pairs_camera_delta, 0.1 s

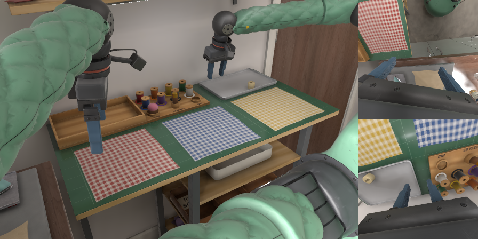R 143 -180 1183, -7 73 67, -88 27 -39, 43. L -161 20 597, -4 86 51, 17 51 -85, 110. Base. Camera 574, -4 -85 -52

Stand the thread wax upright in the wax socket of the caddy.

R: position x=+44 y=-13 z=+17 rotation rx=-0.6 ry=+0.3 rz=-0.4 | L: position x=+0 y=+0 z=+0 | base forward=+0 left=+0 turn_left=+0.0
